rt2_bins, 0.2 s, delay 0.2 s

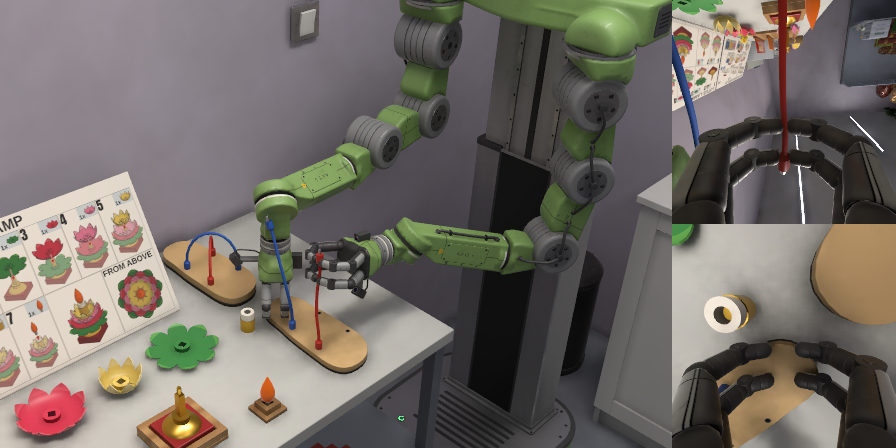R 564 -152 15, 1 0 -100, -67 -75 -1, 22, tips 19 -19 131, 18 19 131, -18 18 131, -18 -19 131. L 596 -10 196, 99 -7 13, 5 99 12, 1, tips 19 9 130, 18 -8 130, -18 -11 129, -18 12 130. Base. Camera 1553 953 1133, -62 -59 -52, -70 71 3

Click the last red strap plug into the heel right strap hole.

0 128 128 128 128 128 128 198 128 128 128 128 128 128 128 129 128 128 128 128 119 116 123 175 117 121 255 128 128 128 128 128 128 128 128 128 128 128 128 128 128 128
